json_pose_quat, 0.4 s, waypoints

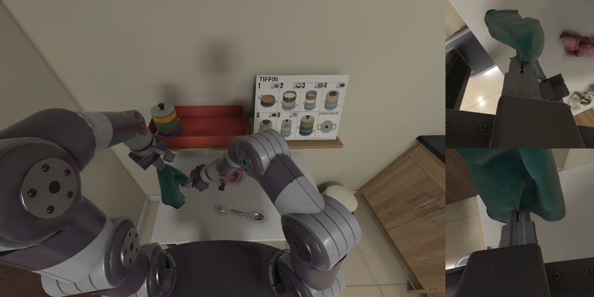R 390 156 304, 6 73 -68, 100 -7 0, 2. L 368 223 474, 18 -2 -98, 79 -59 16, 2. Base. Head 0 48. Camera 21 1 950, 67 0 -74, 0 -100 0
{"right": {"position": [0.390, 0.156, 0.304], "rotation": [0.270, -0.672, -0.625, -0.293], "gripper": 0.002}, "left": {"position": [0.368, 0.223, 0.474], "rotation": [0.049, 0.889, 0.449, 0.079], "gripper": 0.002}, "base": [0.000, 0.000, 0.000], "head": [-0.001, 0.838]}

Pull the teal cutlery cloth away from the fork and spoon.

{"right": {"position": [0.395, 0.125, 0.314], "rotation": [0.212, -0.686, -0.656, -0.232], "gripper": 0.000}, "left": {"position": [0.376, 0.256, 0.445], "rotation": [0.036, 0.932, 0.354, 0.069], "gripper": 0.000}}
